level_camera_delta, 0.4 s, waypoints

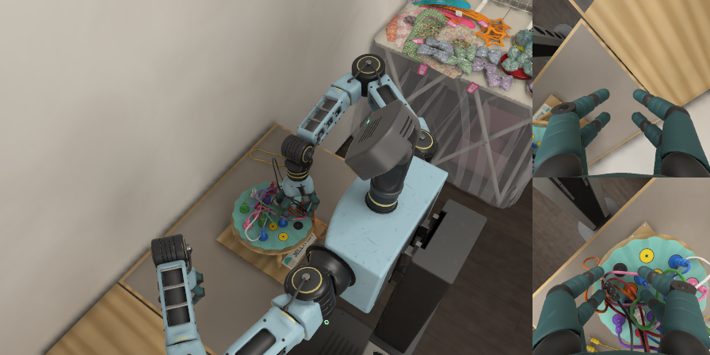R 97 1178 792, 5 97 -22, -98 0 -22, 43, tips 19 -30 131, 19 29 131, -19 35 130, -19 -30 132. L -201 1130 507, 0 100 0, -98 0 -19, 30, tips 18 23 131, 19 -23 131, -19 -23 131, -19 23 131. Base. Camera 1360, 0 79 61, 100 0 0

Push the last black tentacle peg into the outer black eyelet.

R500500500500500500501t500500500i500500500m500499501r500500500 L500500500t500500500i500500500m500500500r500500500 B500500500
